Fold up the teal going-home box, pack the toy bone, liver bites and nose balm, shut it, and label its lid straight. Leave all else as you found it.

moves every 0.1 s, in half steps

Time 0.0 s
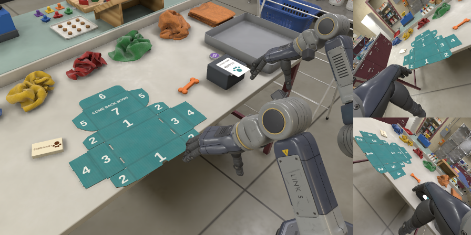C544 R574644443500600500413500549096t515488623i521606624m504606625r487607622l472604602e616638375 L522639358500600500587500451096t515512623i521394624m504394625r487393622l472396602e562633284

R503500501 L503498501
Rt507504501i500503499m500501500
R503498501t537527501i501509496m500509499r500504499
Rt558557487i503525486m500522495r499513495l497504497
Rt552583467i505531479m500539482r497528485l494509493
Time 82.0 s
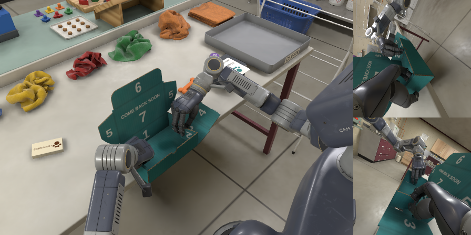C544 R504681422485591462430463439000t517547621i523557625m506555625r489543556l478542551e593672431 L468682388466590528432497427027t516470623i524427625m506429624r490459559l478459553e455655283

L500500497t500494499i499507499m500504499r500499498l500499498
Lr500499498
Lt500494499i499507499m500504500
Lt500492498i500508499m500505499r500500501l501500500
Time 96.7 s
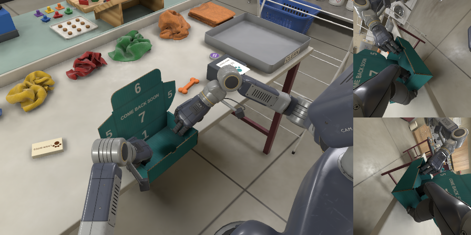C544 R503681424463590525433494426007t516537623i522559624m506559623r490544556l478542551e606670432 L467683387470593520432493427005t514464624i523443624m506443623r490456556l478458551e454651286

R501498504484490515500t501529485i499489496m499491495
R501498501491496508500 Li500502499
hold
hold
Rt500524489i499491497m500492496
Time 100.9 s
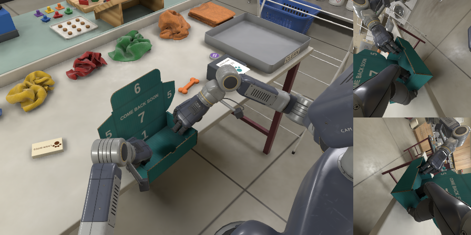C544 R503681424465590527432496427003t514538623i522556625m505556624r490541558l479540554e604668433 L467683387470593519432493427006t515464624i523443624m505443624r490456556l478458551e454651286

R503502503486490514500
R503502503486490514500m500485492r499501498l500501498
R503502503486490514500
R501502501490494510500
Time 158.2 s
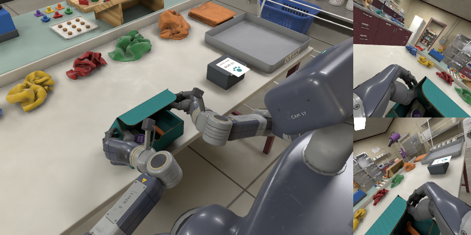C544 R495658433418539542545500589000t515539624i523553625m505552624r490543556l478541551e575677429 L458659399488540591599500513008t517464623i525440626m506442625r490457556l478458551e442660300

Lt499509501i500491499r500502506l501502505
Lt499507501i499493500r500501504l500501503
Lt499503501i499498501r500503504l501502505
Li499501501r500502504l501501504
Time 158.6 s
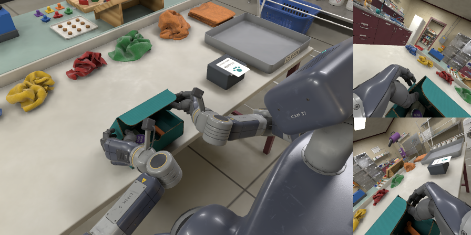C544 R495658433418539541545500589000t515539624i523553625m505552624r490543556l478541551e575677429 L458659399489541591599500512025t516473624i524432625m506434625r490459561l478460555e442660300

Rt499518492i498490496 L515498484l501501504e508520497
L534496463e517538497
L530496468r500500502e513528498
L512498487r500499502l500500501
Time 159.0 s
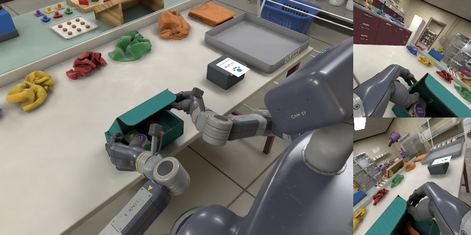C544 R495658433418539541545500589000t515539623i522553625m505552624r490543556l478541551e575677429 L463658393489541591599500512025t515473624i524433626m506433625r490461564l479461559e445665300

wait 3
L501500499
hold
hold
Rt498518493
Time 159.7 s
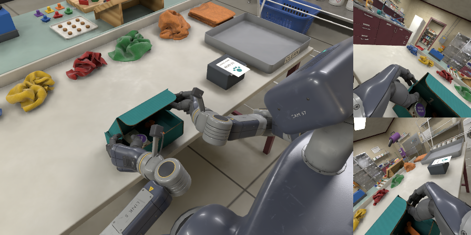C544 R495658433418539541545500589000t515539623i522553625m505552624r490543556l478541551e575677429 L463659393489541591599500512025t515473624i524433626m506433625r490460566l479461560e445665300

Rt497517493i499493497m500492495 L501494496497504503500t500502500i500498500m500498501
Rt497514495i500494498m501493497 L502474483486518509500
Rt497512495i500495498m501494497 L503456473474532517500t500504500i500497500m500496501
Rt497511496 L508444477468538520500m500497500e474420449
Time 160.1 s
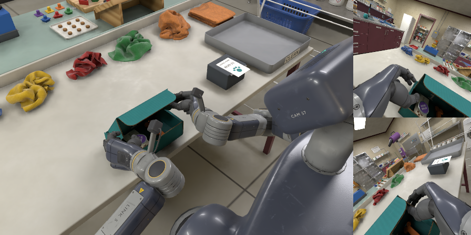C544 R495658433418539541545500589000t515539624i524554625m507553625r490543556l478541551e575677429 L464652389500552585599509495030t515476625i524431626m506431626r490460566l479461560e442658293

Rt496510496m499494497 L512438492468540520500t500504500i500497500m500496500e476408467
Rt496509497m499495498 L520438511468540520500e481406496
L526442524465540520500t500503500i500496500m500497500
Rt497509497 L533452538465540520500t500503500m500497500
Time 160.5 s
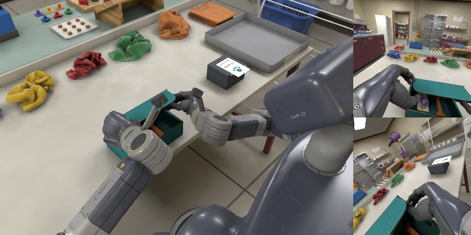C544 R494658433418540541545500589000t514538624i524553625m506552625r490543556l478541551e575677429 L468640392513573567591518462037t515479624i524427626m506427626r490460566l479461560e438638291

L536464550465538520500t500503500i500496500m500497500
Rt498509497i499496499 L535476557465538520500t500503500m500497500
L534486561464538518500t500504500i500497500m500497500
L532496562464536518500i500497500m500497500e516444580
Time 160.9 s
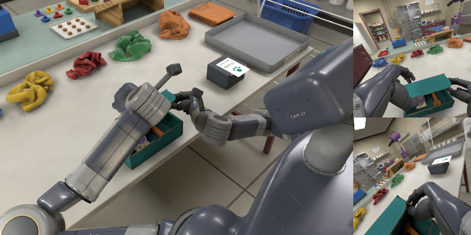C544 R494658433418540541545500589000t514538624i524553625m506552625r490543556l478541551e575677429 L476636404517590539572515433045t515483624i524423626m506423626r490460566l479461560e438623307

L531502564464536521500t500504500i500497500m500497500e523450584
L531506564464536521500t500503500i500497500m500497500e529460587
L531510564465536520500t500504500i500496500m500497500e537466589
L528514564464534521500m500497500
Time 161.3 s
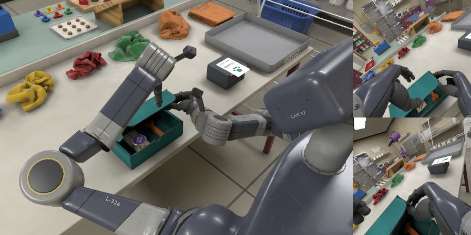C544 R494658433418540541545500589000t514538624i524553625m506552625r490543556l478541551e575677429 L482638417509599508549503413053t515487624i524419626m506419626r490460566l479461560e445613327

L526518557468530520500
L517524532482518511500
Rt499506498i499497499m500497499 L505524507
Rt500502500i500499500m500499500 L497514497
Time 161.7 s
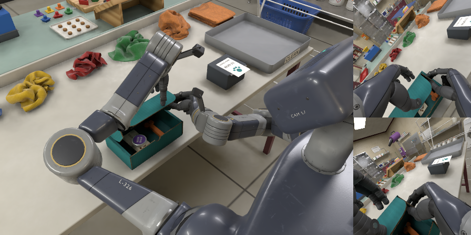C544 R494658433418540541545500589000t514538624i524553625m507552625r490543556l478541551e575677429 L485643423502600495539494408055t515488624i524418626m506418626r490460566l479461560e451611339

Rt500499500i500501500m500501500 Lt500501500
Rt500498500i500502500m500503500
Rt500497500i500504500m500504500
Rt500496500i500506500m500506500
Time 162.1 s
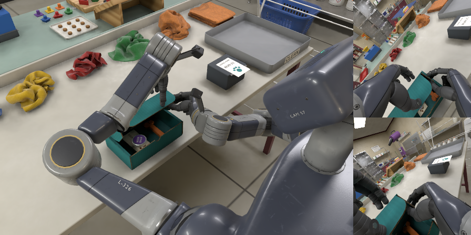C544 R494659433418541541544500590006t514535624i524556625m507556625r490543556l478541551e575677429 L485643423502600495539495408055t515489624i524418626m506418626r490460566l479461560e451612338

Rt500491500i500511500m500511500r500499502l500499501
Rt501492500m500510500r500498506l501498505
Rr500498504l500499504
Rr500498507l501499506
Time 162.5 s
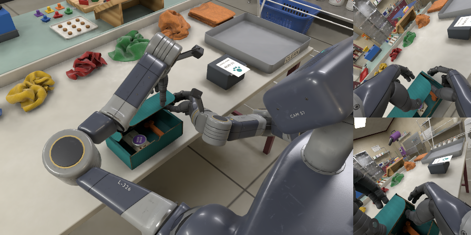C544 R494659432418541540544500590024t515527624i524566625m507566625r490541560l478540555e575677429 L485643423502600495539495408055t515489624i524418626m506418626r490460566l479461560e451612338

hold
Rr500499505l501499504
R505498494r500500502l500500502
R523496475e499524480
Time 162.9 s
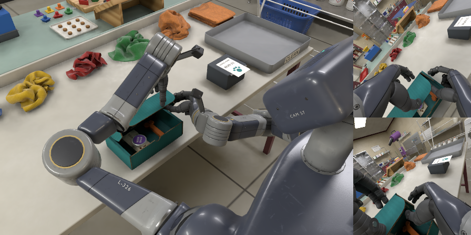C544 R495659431418541540544500590025t515527624i524567625m507567625r490540565l479539559e575677429 L485643423502600495539495408056t515489624i524418626m506418626r490460566l479461560e451612338

R534496460r500500501e497540465 Lt501501500
R523498472e498526476
R508498491
hold
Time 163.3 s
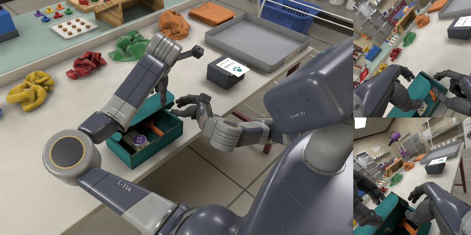C544 R499659427418541540544500590025t515527624i524567625m507567625r490540566l478539559e574683424 L485643423502600495539495408056t515489624i524418626m506418626r490460566l479461560e451612338

hold
hold
R522484509508478488500t500499500i500502500m500502500e554516495
R539468520518456478500t500497500i500503500m500503500e605512504
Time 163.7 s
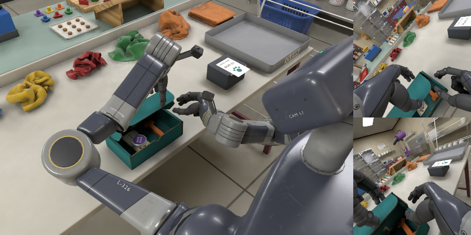C544 R502657428417545532533494594026t515526624i524567625m507567625r490540566l478539559e579684424 L485643423503600495539495408056t516489624i524418626m506418626r490460566l479461560e451612338

R529456530525448476500e614486521 L504500498499500501500
R507450537526448478500t500496500i500503500m500503500e602464529 Lt499499500
R487452537526448481500e589452528
R473458538528446482500t500497500i500503500m500503500e577446525
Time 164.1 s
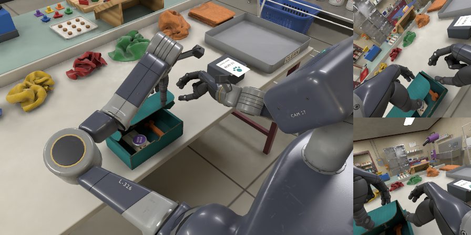C544 R502647435417555508491472596034t515522624i524571625m507571625r490540566l478539559e601677429 L485643423502600495539494408056t515489624i524418626m506418626r490460566l479461560e451612339

R462468538528446485500e565442524 Li500500499
R455476537528446485500t500497500i500503500m500504500e546436527 L500500497
R452486534526446486500e531430529
R447496530526448489500t501497500i500503500m500503500e517426529
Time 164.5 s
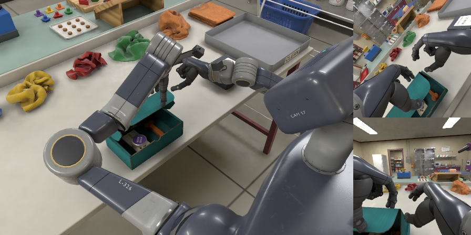C544 R492644443425565487451457576040t514520624i524574625m507575625r490540566l478539559e612663436 L485643423502600495539494408056t515489624i524417625m506418626r490460566l479461560e451612339

R450506525525454491500
R455512519524460492500t500497500i500503500m500503500
R462514514520464494500
R465514511517468494500t500496500i500503500m500503500 Li500501501
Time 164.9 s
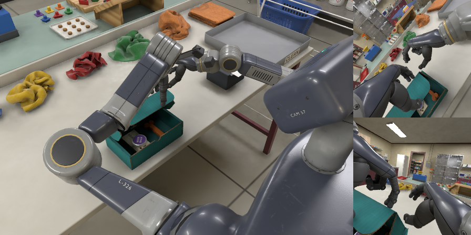C544 R483647447434572477429451550046t515517624i524577625m507578625r490540566l478539559e611650441 L485643423502600495539494408056t515489624i524417625m506418626r490460566l479461560e451612339

R465518508518468495500
R462524506520464494500t500497500i500503500m500503500
R461532504524458492500t500498500
R458540502527452492500t500497500i500504500m500503500
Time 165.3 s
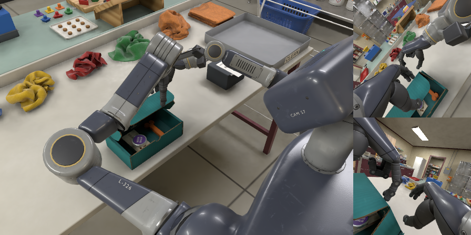C544 R475653449446579471416449518052t515513624i524580625m507581625r490540566l478539559e598653443 L485643423502600495539494408056t515489624i524417626m506418626r490460566l479461560e451612339

R455548499528448490500
R453554495531446490500t500497500i500503500m499503500 Li501501500
R457560490529446492500i500502500
R464568486529448492500t500497500i500503500m500503500e403476490 Lt500499499
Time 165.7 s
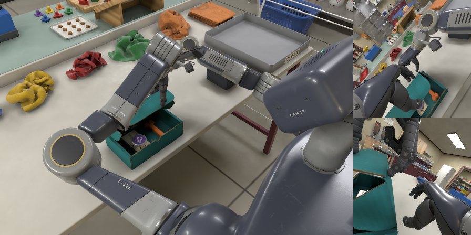C544 R466667447464589470415456472058t515511624i524583625m506584625r490540566l478539559e576653442 L485643423502600495539494408056t515489624i524417626m506418626r490460566l479461560e451612339

R476576475529448492500t500497500e413476485 Li500501499
R490574466528450493500 L503504494503500500500t500498500m500501500
R504546469518470495500 L509526484512500505500i499502500
R516516477 L516548471523498510500i499502500e476520467
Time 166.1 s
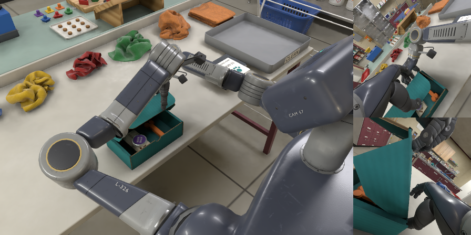C544 R465680441476594477425467442062t515508624i524585625m507585625r490540566l478539559e563650439 L486647421499600501540502408055t515488624i524416625m506419626r490460566l479461560e449613337

R514500488 L514550470536498517500t500493500i499505500m500503499r500500499l500500499
R505498494500500500500 L510544477546500521500t501492500m500504499r500500498l500500498
L505536486545500519500r500500497
L497530494537500516500t500493499i500505500l501500498
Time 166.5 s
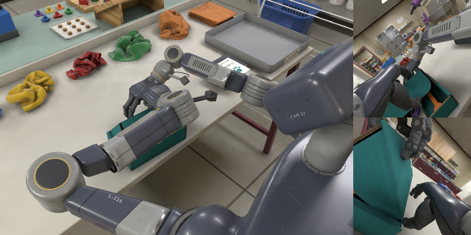C544 R466680440476594477425467442062t515508624i524585625m507585625r490540566l478539559e565652440 L487655419485593533538536415048t515484624i523419625m506422625r490460564l478461558e444618329

L493524502524500509500t500494499i500505500m500503500e490526488
R501498501 L490520507t500495500i500505500m500503500e494512492
L489516512496500499500i500506500
L488512513488500495500t500495500r500499500
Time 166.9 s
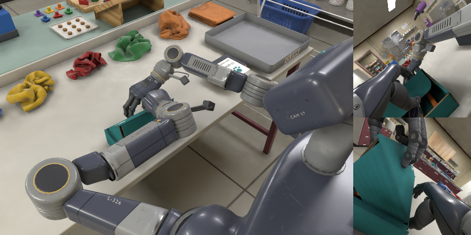C544 R466680440476594477425467442062t515508624i524585625m507585625r490540566l478539559e565651439 L485658421483591537537541416046t515483625i523421625m506423625r490460563l479461557e443621327

L492508509490500496500
Lt499493499i500503500r500499500
L497506500499500499500l500499499
hold
Lr500500499
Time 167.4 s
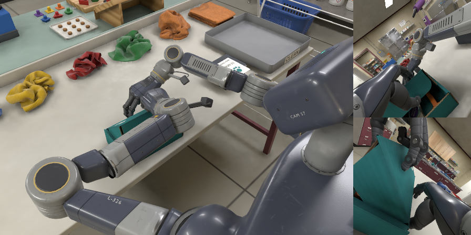C544 R466680440476594477425467442062t515508624i523585625m507585625r490540566l478539559e565651439 L484658421485593535537538415045t516483624i524421625m506424625r490459562l479460556e443621328

L499512499501508501500l500500499
L500518494506516503500r500500499l500500498
L501524490510514504500r500499499
L504526487517506505500t498494499r500499499
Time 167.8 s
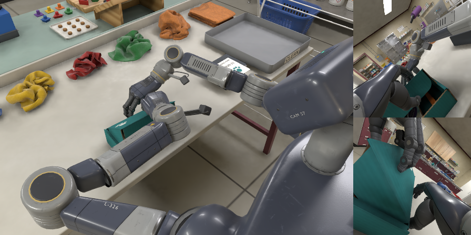C544 R466680440476594477425467442062t515508624i523585625m507585625r490540566l478539559e565651440 L485661420486590540530543415045t516482624i523421625m506424625r490459560l478460554e441625324

L508526486521502506500r500499498l500499499
Re496500499 L508524486522500509500t497495499i500504500l500499499e495542487
Re496500499 L507518487500500500500l500499499e499504499
Ri501500500 L505510491467500489500t498496500
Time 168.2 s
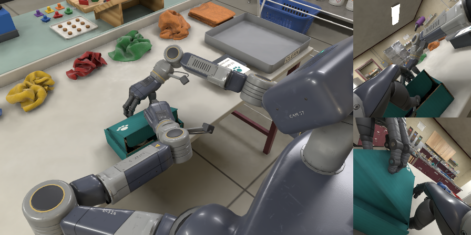C544 R466680441477594477425467442062t515508624i524585625m507585625r490540566l478539559e565651439 L486665418483585550528552419045t515481624i524420626m506422625r490458558l478459553e440631322

L504504493450500484500t500498500i500502500m500502500
L505502494446500482500t501500500i500499500m500501500
L504504496446500482500t501501500i500498500m500500499l500500501
L504508496448500482500t501501500i500499500m500502500e518476536
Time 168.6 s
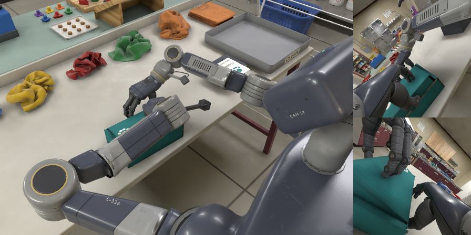C544 R466680441476594477425467442063t515508624i524586625m507585625r490540566l478539559e565651439 L487666416495599513532514406047t515481624i524419626m506420625r490458558l478459553e443620327

L504512496458502486500t500502500i500499500m500501500e515486531
Ri499500500 L505514494471502490500t500504500i499498500m500497500
L505514494486500495500t500505500i499497500m500495500
L504512496m500496500
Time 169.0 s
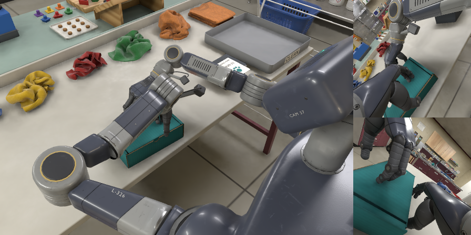C544 R466680441476594477425467442063t515508624i524586625m507585625r490540566l478539559e565651439 L488668415503600491532490406053t516485624i523415625m506419625r490458558l478459554e446618332

L501508496499500499500
hold
Li501500500
hold
L501502499i501501500
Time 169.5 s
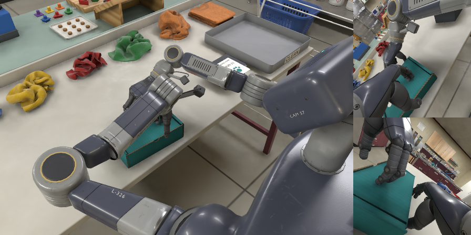C544 R466680440476594477425467442063t515508624i523586625m507585625r490540566l478539559e565651439 L488669414503599490532490406057t516487624i523414625m506417625r490458558l478459554e446619332

R496496504 L501486499
R491492513t500502500i500498500m500499500 L501464499t499499500i501502500m500502500r500502506l501502505
R520480532499506507500t500504500m500498500 L489464498501508501500i500505500r500502508l501502506
R563468550498516517500t500501500i500499500m500499500e577518520 L473480497503520500500t499498500i500505500m500504500
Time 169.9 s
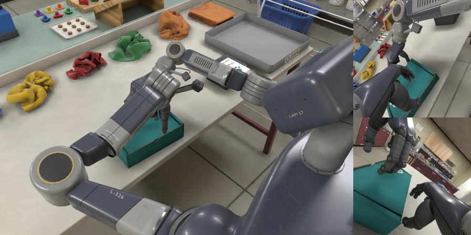C544 R468677446472593477425464445059t515510624i523584625m507584625r490540566l478539559e565651440 L486663414503599490527490404054t515487624i524417625m506419625r490460564l479461559e445617331

R594466557497522521500t500503500i500498500m500498500e614532518 L465490497503526500500t500497500i500505500m500504500
R604468553497522521500t501512499i500494500m500494499r500500498l501500499e615540505 L465494497503526500500t500498500i500501500m500501500
R605472545495520523500t500503500i500496500m500496500r499500500l501500500e607546490 L465496497503526500500t501488499i499505500m500505499r500500499l500500499
R605474543495520523500t501510499i500494500m500495500r500500499l500500499e598544479 L463496496503526500500t500496500i500505500m500505500r499500500l500501500
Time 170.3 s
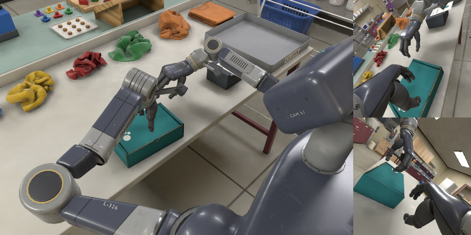C544 R491670458452586481424449459048t515517624i523580625m507579625r490540565l479539559e591659441 L478662414501600492507492401043t515480624i524421625m506423625r490460566l479461559e442621325

R606476541495520520500t500498500i500499500m500500501e589542471 L463496496503526500500t500497500i500505500r499500500
R608478540495520520500t500503500i500498500m500499500l500500501e581540466 L463494496503526500500t500499501i500505500m500504501r500500501
R609480538495520520500t499498500r500500501e572538460 L466494496500526500500t500497500i500505500m500504500
R609482538495520520500t500503500i500498500m500498500e562536457 L466494496501526501500t500498500i500502500m500502500l501499500
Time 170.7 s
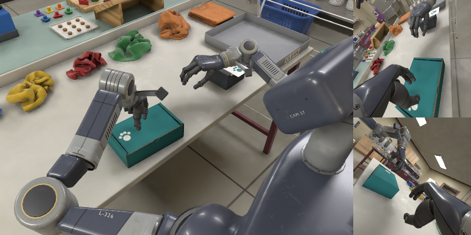C544 R514665468437576487428436473045t515518624i523578625m507578625r490540566l479539560e610669433 L470661414500600493487493401034t515478624i524428625m506429625r490460566l478462560e440626320

R608484537495520520500t500499500i500499500m500499500e553534454 L466496496503526500500t501488497i499507499m500507498r500500498l501499498
R608486537495520520500t500503500i500498500m500499500e545530454 L463496496503524500500t500496500i500505500m500505500r500500499l500499500
R608488537497520521500t501512498i500494499m500494499r500501498l500500498e538526456 L463496496503524500500r500500501
R608490537497520521500t500503500i500495500m500495500r500501500l500499500e531524461 L464496494503526500500t499501501i501503500m500503501r500500501l500500501
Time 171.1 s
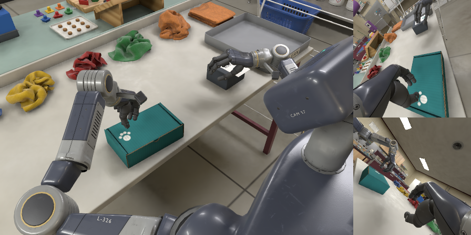C544 R538661477423564496437424487034t516525623i523573625m506575625r490540565l479539559e621676422 L462660413499600495468495405024t516473624i524433625m506434625r490460566l478461560e439629319

R608492537495520520500t500501500i500496500r500500501e527520465 L463494496503528500500t499498500i500505500m500504500
R609496535496520519500t499500500i500499500r500500501l500500501e522514471 L463494496500528500500t500496500i500505500m500505500
R608506537496520519500t500512498i500495499m500495499r500500498l500501498e516512474 L463494496501528501500t500496500i500504500m500505500
R606514538495520520500t500502500i500496500m500496500r500500499l500501500e512510478 L462496494503526500500t500497500i500504500
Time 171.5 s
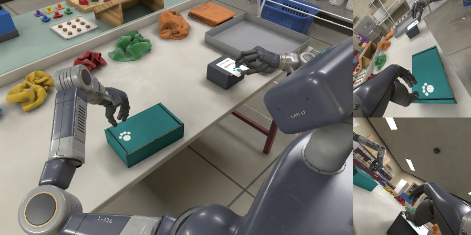C544 R562661486415552507448415499025t515529623i523569625m506570625r490541565l478539559e627680415 L453659413498600497449496414015t515469624i524438625m506439625r490460566l479461560e440631321

R595534536495520520500t500500501m500496500r500499500e504512481 L474496495503518500500t500497500
R578560534496520519500t500498501i500501500m500499500r500500501e494516483 L491498498500508500500t500496499i499502499m500502499
R549552521499514513500t501509498i500497499m500496499r500500499l501500499 Lt500501500i500501500m500501500
R519520506499506504500t500499500i500501500m500500501r500500501l501500500 Lt500498500i500502500m500502500
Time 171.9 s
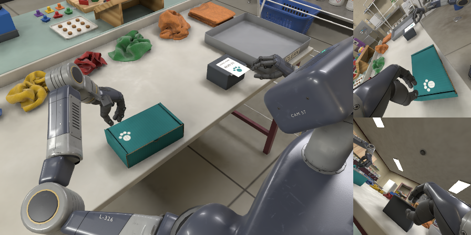C544 R577671493410541517459409507020t516532623i523567624m506567624r490540565l479539559e626683411 L451659413498600497443497418011t515467624i523441625m506441625r490460566l479461560e440632322

Rt500506499i500496500m500497500r500500499l501500499 L498498496t501491498i500505499m500504498r500500498l500500498
Rt499495502i500503501m500501501r500500501l500500501 Lt500501500i500499500m500499500r500500499l500501500
R499498499t500504500i500499500m500497499r500500499l500500499 Lt500501501r500500501
Rt500495501m500501500r500500501l500500501 Li500497501r500500501l500500501
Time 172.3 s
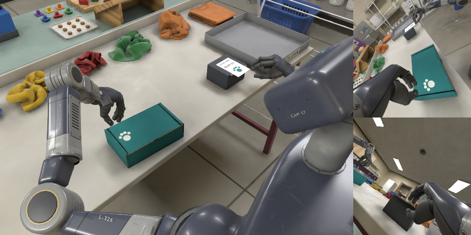C544 R577671493411542517459409507020t515531624i523567625m506565625r490540565l479539559e626683411 L451659413498600497444497418010t515466624i524441625m506441625r490460566l478462560e440632322

Ri500499500
L497498497
hold
hold
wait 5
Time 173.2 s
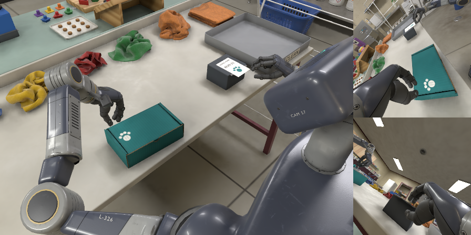C544 R577671493411542517459409507025t515527624i523567625m506567625r490540566l479539560e626683411 L451659413498600497444496417010t515466625i523441625m506441625r490460566l478461560e440631322

R496498499
R476500505
R455502510i500501500
R454500509t500505499i500499500m500499500r500500499l500500499
